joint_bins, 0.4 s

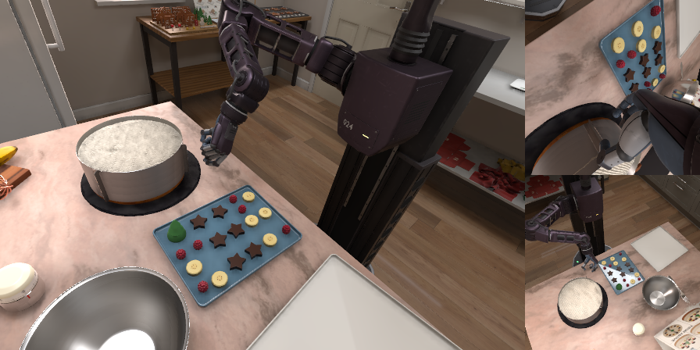R joints 113 46 -117 127 60 -68 -11, 485 -163 98, 55 -59 -59, 23 79 -57, 25, tips 13 13 95, 13 65 96, 5 37 61, -8 34 55, -18 33 50. Torso joints 612. Base. Camera 705 366 527, -47 -59 -66, -83 54 11

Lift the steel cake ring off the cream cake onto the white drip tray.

139 106 118 107 173 117 31 95 128 128 128 128 128 128 129 128 128 128 129 128 127 128 128 128 128 128 128
